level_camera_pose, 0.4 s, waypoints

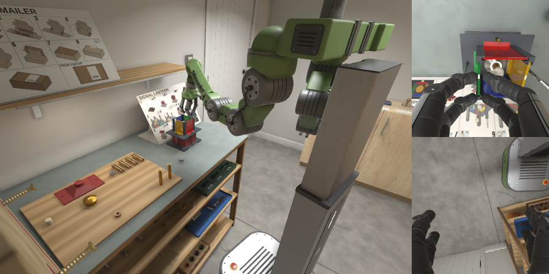R 635 546 1117, 0 100 0, -76 0 -65, 126, tips 18 -74 147, 18 74 147, -18 74 147, -18 -74 147. L -89 451 1124, -14 99 8, -58 -1 -82, 7, tips 18 11 147, 18 -12 146, -18 -12 146, -18 11 146. Base. Camera 635, 1 48 88, 100 -3 0
R659636529500600500424500435126t500500500i500500500m500500500r500500500 L478613531486599508442499418007t500500500i500500500m500500500r500500500 B500500500

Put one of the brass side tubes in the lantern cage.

L473615499491598515411499455024t500510500i500491500m500491500r500510500
